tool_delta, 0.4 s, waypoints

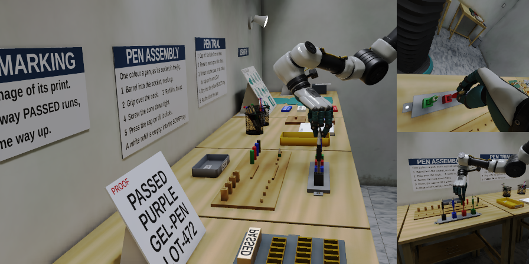R 349 265 1206, 0 100 0, 61 0 -79, 3, tips 15 37 125, 24 55 126, 6 54 125, -10 40 66, -21 39 59. Base. Camera 394, -1 20 98, 100 5 0

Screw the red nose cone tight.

R500499500500499570497t502513496i498493497m500494497r500500495l501501496
